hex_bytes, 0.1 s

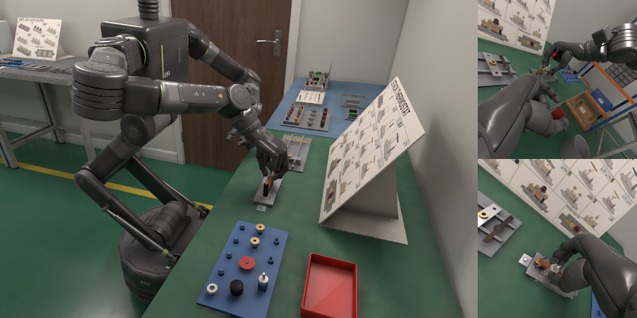R 92 442 695, 1 100 -3, 95 -2 -31, 12, tips 16 33 124, 24 60 125, 6 60 125, -10 42 59, -22 41 53. L -8 421 850, -67 21 -71, -73 0 68, 19, tips 15 -23 125, 15 -71 125, 6 -44 74, -10 -40 66, -21 -39 60. Base. Camera 491, 1 50 87, 100 -1 0

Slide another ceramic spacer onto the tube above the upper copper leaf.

800800800800800800FFF7F67D980B80681580A7FC81280C800800800800800800800800800800800800CB4800800800800800800800800800800800800800800800800800800
